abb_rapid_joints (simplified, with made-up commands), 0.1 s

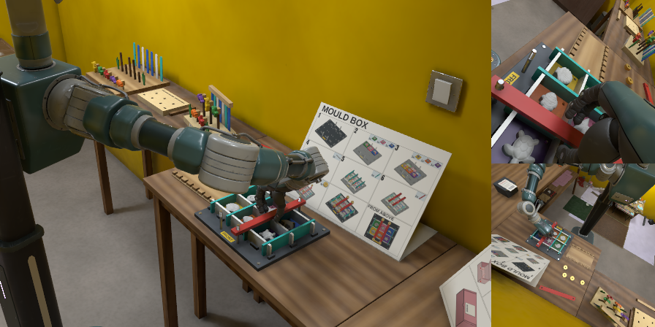R joints 58 87 -82 88 132 -63 -94, 395 -416 63, -1 3 -100, 25 97 3, 36, tips 15 20 124, 23 71 125, 6 71 126, -10 41 65, -22 40 59. Torso joints 705. Base. Camera -521 -986 833, 71 50 -50, 59 -81 2
MoveAbsJ [58.4,87.3,-82.5,87.6,132.1,-62.9,-93.9], v10, fine, tool0;
g_MoveTo 36.2;
Set_thumb [14.9,20.0,123.9];
Set_index [23.3,71.1,125.0];
Set_middle [6.4,71.3,125.8];
Set_ring [-9.9,40.8,65.4];
Set_little [-21.8,39.7,58.6];
Set_torso [704.7];
Set_base [0.0,0.0,0.0];

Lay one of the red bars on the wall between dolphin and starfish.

MoveAbsJ [59.9,88.3,-80.7,90.2,130.7,-64.3,-90.3], v150, fine, tool0;
g_MoveTo 34.7;
Set_thumb [14.8,21.3,124.0];
Set_ring [-9.9,40.0,65.9];
Set_little [-21.7,39.7,59.0];
Set_base [0.0,-0.1,0.0];
